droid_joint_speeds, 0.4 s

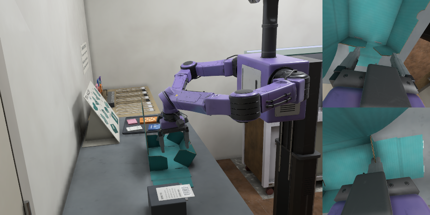R joints 85 41 78 108 -97 -84 102, 533 -125 49, 39 -2 -92, -5 -100 0, 2. L joints 89 36 86 96 -55 -104 4, 502 116 104, -5 -1 -100, -100 -2 5, 92. Torso joints 781. Base. Camera 701 1282 624, -12 -95 -28, -99 15 -6

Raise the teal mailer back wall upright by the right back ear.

[-0.01, 0.00, 0.00, -0.01, -0.01, 0.01, 0.00, 1.00, -0.08, -0.13, 0.01, -0.29, 0.08, -0.07, -0.17, 0.24, 0.004, 0.000, 0.000, 0.000]
